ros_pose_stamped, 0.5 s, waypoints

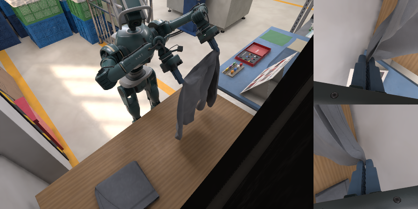R 549 -154 1342, 70 -1 -71, 71 0 70, 3. L 542 177 1347, 71 0 -70, -70 1 -71, 3. Base. Camera 937 -690 1945, -47 44 -76, 72 69 -5
right_pose: {position: {x: 0.5489, y: -0.1536, z: 1.3418}, orientation: {x: 0.657, y: 0.652, z: 0.264, w: 0.272}}
right_gripper: {position: 0.0034}
left_pose: {position: {x: 0.5423, y: 0.1771, z: 1.3469}, orientation: {x: -0.649, y: 0.656, z: -0.270, w: 0.276}}
left_gripper: {position: 0.0034}
base: {forward: 0.0000, left: 0.0000, turn_left: 0.000}

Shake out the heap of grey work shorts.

right_pose: {position: {x: 0.5486, y: -0.1537, z: 1.3422}, orientation: {x: 0.657, y: 0.652, z: 0.264, w: 0.273}}
right_gripper: {position: 0.0014}
left_pose: {position: {x: 0.5420, y: 0.1771, z: 1.3474}, orientation: {x: -0.649, y: 0.655, z: -0.271, w: 0.276}}
left_gripper: {position: 0.0047}
base: {forward: 0.0000, left: -0.0001, turn_left: 0.000}
